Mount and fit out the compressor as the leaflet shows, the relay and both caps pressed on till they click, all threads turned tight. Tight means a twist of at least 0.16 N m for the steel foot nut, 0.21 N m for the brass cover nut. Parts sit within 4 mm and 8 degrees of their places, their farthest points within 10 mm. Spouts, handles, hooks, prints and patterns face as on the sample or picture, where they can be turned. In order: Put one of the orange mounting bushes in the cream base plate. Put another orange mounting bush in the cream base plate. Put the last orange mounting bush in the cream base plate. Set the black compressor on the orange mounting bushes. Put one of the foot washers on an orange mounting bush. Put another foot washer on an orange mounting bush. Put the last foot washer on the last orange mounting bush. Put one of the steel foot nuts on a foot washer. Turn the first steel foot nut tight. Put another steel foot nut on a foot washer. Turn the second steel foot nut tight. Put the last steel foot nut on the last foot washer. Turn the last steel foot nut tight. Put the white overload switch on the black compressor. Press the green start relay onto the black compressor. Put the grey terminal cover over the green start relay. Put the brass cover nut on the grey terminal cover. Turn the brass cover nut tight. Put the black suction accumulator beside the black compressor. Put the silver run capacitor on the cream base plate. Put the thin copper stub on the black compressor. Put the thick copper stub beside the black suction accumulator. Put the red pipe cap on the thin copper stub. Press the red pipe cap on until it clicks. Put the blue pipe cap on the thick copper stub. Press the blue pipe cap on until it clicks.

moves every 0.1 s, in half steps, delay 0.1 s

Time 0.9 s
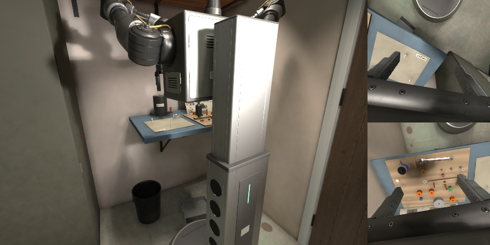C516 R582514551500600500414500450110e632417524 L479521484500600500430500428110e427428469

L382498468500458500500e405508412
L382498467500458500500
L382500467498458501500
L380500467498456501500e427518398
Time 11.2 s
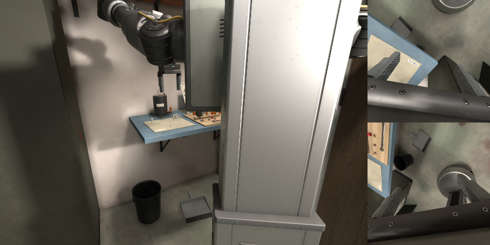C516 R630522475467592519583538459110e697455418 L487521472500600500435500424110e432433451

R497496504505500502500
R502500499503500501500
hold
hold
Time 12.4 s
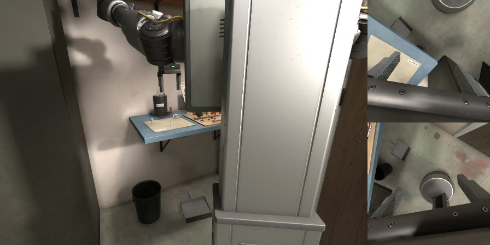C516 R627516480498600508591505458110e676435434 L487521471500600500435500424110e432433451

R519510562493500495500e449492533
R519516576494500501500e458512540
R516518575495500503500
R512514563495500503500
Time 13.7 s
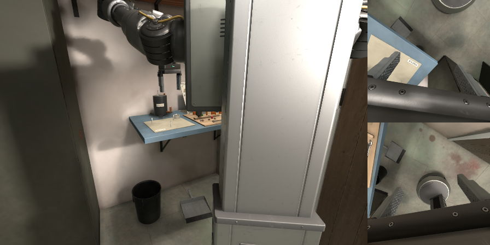C516 R632520502500600500591500458110e657435447 L487521471500600500435500424110e432433451

R502500499 B500500462
R505502497 L505498502 B500500446
L509498500 B500500437
R507500496 B500500432
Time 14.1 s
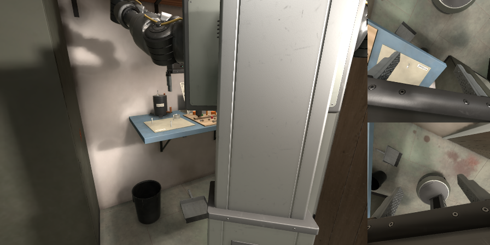C516 R648520491500600500585500448110e665434437 L500521478501600500427500432110e441433462

B500500434
B500500441
R496498500 B501500453
B501500469
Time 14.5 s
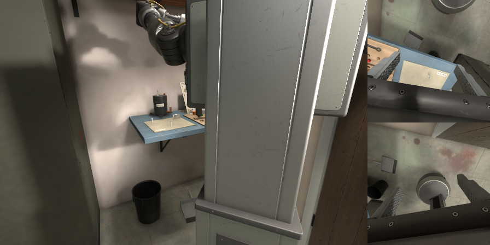C516 R670520470500600500574500433110e677434413 L523521485500600500415500447110e462433481

R496500505 L496500502
R496500505 L495502503 B503500502
L494500501 B508500514
B512500522
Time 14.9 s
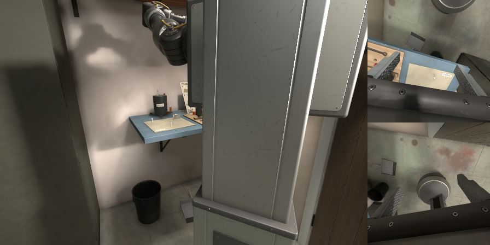C516 R673520468500600500572500431110e679435407 L526521486500600500414500449110e468433485

R498502505 B517500529
R500502504 L501502502 B521501538
R500502504 B526501545
R497500504 L496502502 B529501551
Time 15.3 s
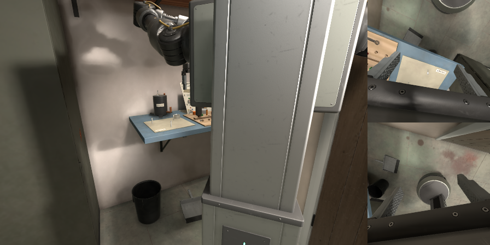C516 R663520488500600500580500439110e677435426 L515521489500600500420500439110e458433483

B532501558
R496500502 B534502566
B537502571
R497500499500498500500 B540502576
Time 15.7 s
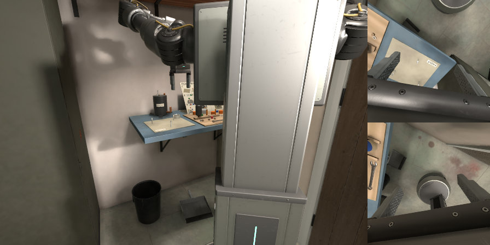C516 R642520521500600500590500455110e668435460 L497521494500600500433500426110e443433477

R496500502 B541502578
L498500501 B541503581
B542503584
B541503582
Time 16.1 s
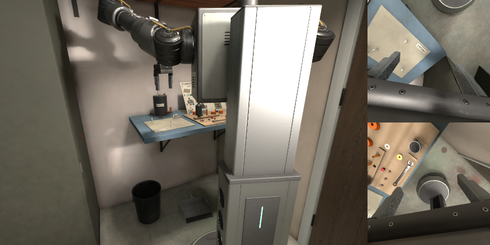C516 R608520555500600499598500479110e648435501 L473521495500600500453500412110e425433465

B541503579
B539503578
B537502572
B534502567
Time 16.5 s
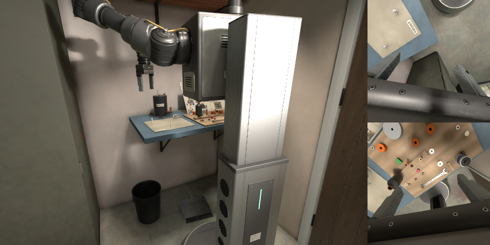C516 R572520577500600499600500499110e618435537 L453521490500600500472500404110e410433449

B531502561
R504498498 B527502556
B523501546
L502500499 B519501537
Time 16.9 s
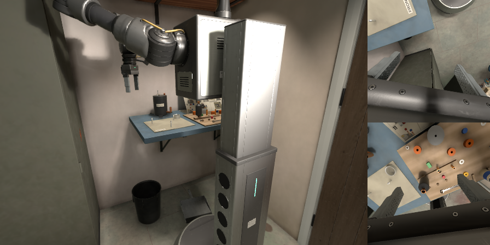C516 R534520591500600500598500520110e589435560 L434521481500600500492500400110e402433434

B515501529
R506498499 B510501521
B505501511
R505498497500502500500 L504498500
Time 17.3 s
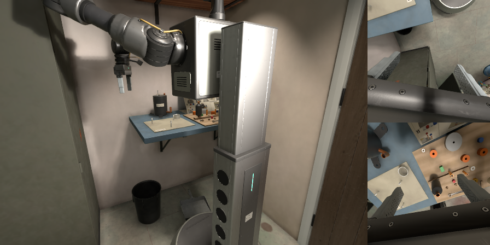C516 R519520595500600500596500527110e575435568 L428521478500600500499500400110e398433427

hold
hold
hold
hold
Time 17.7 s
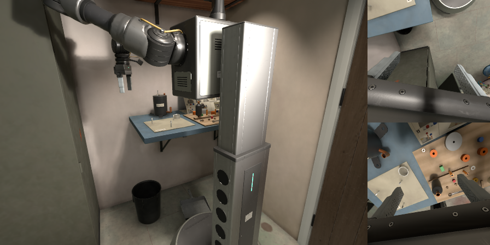C516 R520520594500600500597500526110e574435569 L428521478500600500499500400110e398433427

hold
hold
hold
hold
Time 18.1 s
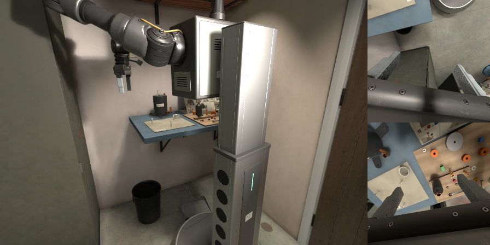C516 R519520594501600500596500526110e574435569 L428521478500600500500500400110e398433427

hold
R501512502500500500460 B500500500
R502526504500498500460
R506552508500498500460
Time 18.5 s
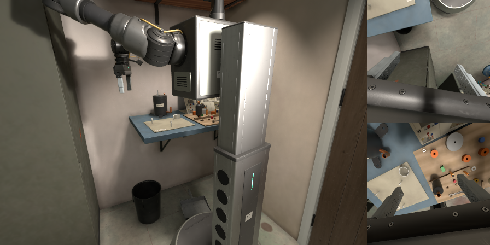C516 R519521594500600500596500526103e574435569 L428521478500600500500500400110e398433427

R510574511500496500460
R514600513500496500463
R513612516501496502500e507580530
R514620518501496502500e506588529
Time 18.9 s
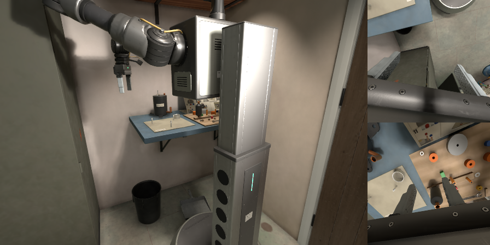C516 R521538596501600499596499529046e574444573 L428521478500600500500500400110e398433427

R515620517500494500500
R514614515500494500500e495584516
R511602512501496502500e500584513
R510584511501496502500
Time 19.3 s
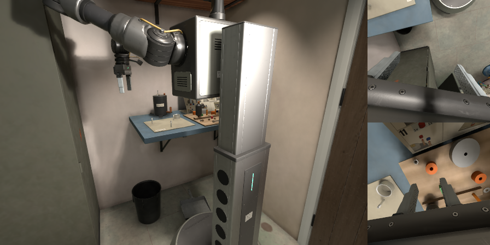C516 R524561600501600499595500533044e573461578 L428521478500600500500500400110e398433427

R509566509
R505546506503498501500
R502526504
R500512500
